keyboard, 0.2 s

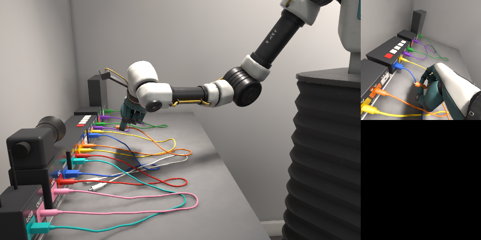R -186 274 878, -34 94 -1, -5 0 100, 0, tips 17 35 106, 19 55 108, 7 45 62, -10 44 55, -22 42 51. Base. Camera 1132, 0 26 96, 100 0 0

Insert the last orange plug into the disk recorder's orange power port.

> s1 x1 B -15 -32 0.0
